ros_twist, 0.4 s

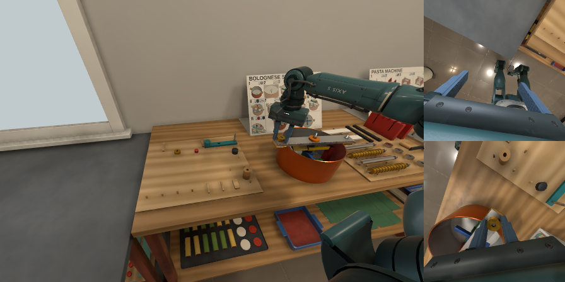R 453 -465 138, -1 0 -100, 86 50 -1, 30. L 291 248 310, 0 0 -100, 0 -100 0, 110. Base. Head -24 36. Camera 109 -35 478, 74 -33 -59, -41 -91 0

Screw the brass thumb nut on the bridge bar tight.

right_twist: {linear: {x: 0.000, y: 0.001, z: 0.001}, angular: {x: 0.00, y: 0.01, z: -0.13}}
right_gripper: {position: 0.016}
left_twist: {linear: {x: 0.000, y: 0.000, z: 0.000}, angular: {x: 0.00, y: 0.00, z: 0.00}}
left_gripper: {position: 0.110}
cmd_vel: {linear: {x: 0.000, y: 0.000}, angular: {z: 0.000}}
head: {pan: 0.00, tilt: 0.00}
